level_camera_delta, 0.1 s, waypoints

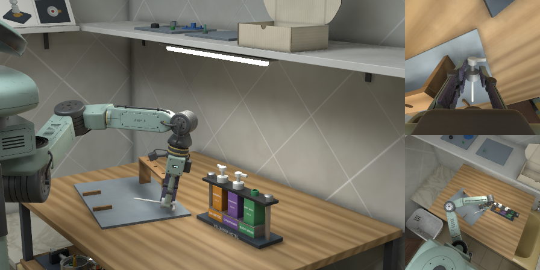R -107 652 1776, -21 98 0, 1 0 -100, 28. Base. Camera 704, 0 24 97, 100 0 0

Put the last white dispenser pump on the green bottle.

R509466494500499499491 B500500500
